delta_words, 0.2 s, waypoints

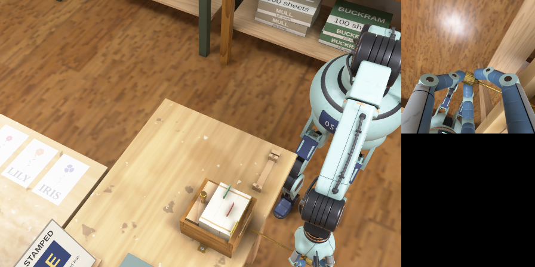R 274 1086 387, 8 99 -6, -80 10 60, 16, tips 0 -14 144, 17 10 145, -13 7 144. Base. Camera 1143, 0 81 58, 100 0 0

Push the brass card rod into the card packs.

R left 8 up 1 away 5 ccw 3 tipleft 1 close 15t499511494i481492490m519489488 B500500500
